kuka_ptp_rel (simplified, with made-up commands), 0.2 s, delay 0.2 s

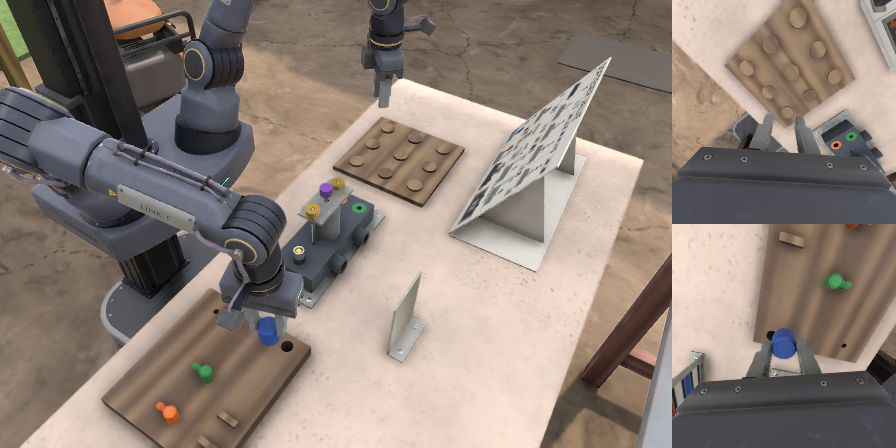R joints 11 40 20 71 -34 76 -94, 568 -254 95, 0 0 -100, -95 -32 0, 34. L joints -6 16 -7 88 -19 76 -131, 459 286 176, 0 0 -100, 72 -70 0, 31. Torso joints 436. Base. Camera 890 -570 806, -36 57 -73, 84 54 1

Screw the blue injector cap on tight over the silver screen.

R: PTP_REL {A1 -0.97, A2 -0.18, A3 2.97, A4 2.19, A5 -1.56, A6 0.43, A7 -10.56}
R: GRIP(22.0)
